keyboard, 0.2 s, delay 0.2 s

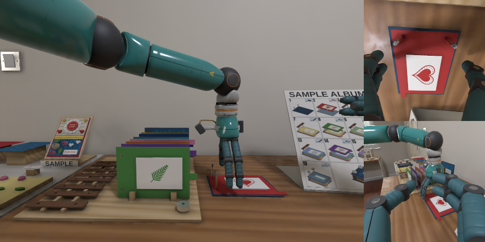R 321 -2 331, -92 0 39, 39 0 92, 26, tips 0 -22 146, 12 21 146, -12 20 146. L 123 169 469, 4 100 2, 2 -2 100, 125, tips 0 71 146, 12 -72 146, -12 -70 147. Base. Head 36 4. Camera 211, 0 8 100, 100 0 0

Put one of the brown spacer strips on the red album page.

L> r8 x1
